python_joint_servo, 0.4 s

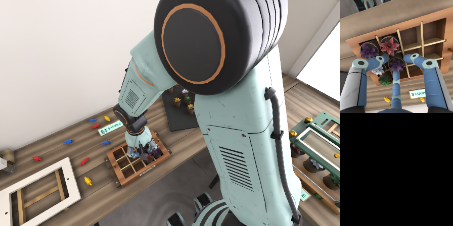R joints -17 16 124 -5 31 -27, 352 114 51, 0 1 -100, 67 74 0, 39, tips 0 -28 146, 24 13 146, -24 14 146. Torso joints 236. Base. Camera 39 171 657, 53 -33 -78, -52 -85 0
arm.servo_j([-0.292, 0.284, 2.166, -0.082, 0.534, -0.476])
arm.gripper.move(0.039)
arm.move_thumb(0.000, -0.028, 0.146)
arm.move_index(0.024, 0.013, 0.146)
arm.move_middle(-0.024, 0.014, 0.146)
torso.move(0.236)
base.move(0.000, 0.000, 0.000)

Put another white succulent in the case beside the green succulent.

arm.servo_j([-0.294, 0.239, 2.158, -0.076, 0.586, -0.481])
arm.gripper.move(0.042)
arm.move_thumb(0.000, -0.029, 0.146)
arm.move_index(0.025, 0.014, 0.146)
